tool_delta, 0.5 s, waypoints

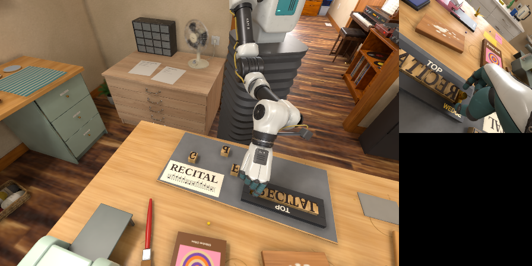R 181 509 288, 1 100 -1, -31 -1 -95, 20, tips 15 22 125, 15 70 125, 7 44 64, -10 42 58, -22 41 53. Base. Camera 559, 2 70 71, 100 -2 0

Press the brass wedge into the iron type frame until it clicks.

R492475438500500500551t500466498i500536498m500500509r500498509l501497504 B500500500
